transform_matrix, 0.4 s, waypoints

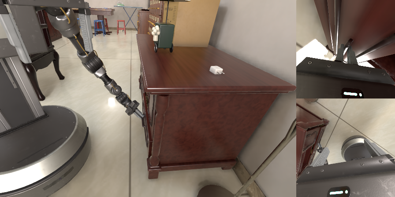R 493 92 642, 0 0 -100, 0 -100 0, 110. L 316 561 63, 91 7 -40, 35 36 86, 12. Camera 809 -21 720, -51 67 -55, 77 63 5
right matrix: 1.000 0.000 -0.001 0.493 0.000 -1.000 -0.002 0.092 -0.001 0.002 -1.000 0.642; gripper: 0.110
left matrix: -0.203 0.354 0.913 0.316 0.930 0.361 0.067 0.561 -0.306 0.863 -0.403 0.063; gripper: 0.012

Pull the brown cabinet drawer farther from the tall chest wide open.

right matrix: 1.000 0.000 0.000 0.493 0.000 -1.000 -0.001 0.092 0.000 0.001 -1.000 0.642
left matrix: -0.235 0.446 0.864 0.209 0.894 0.448 0.012 0.453 -0.381 0.775 -0.504 0.063; gripper: 0.000
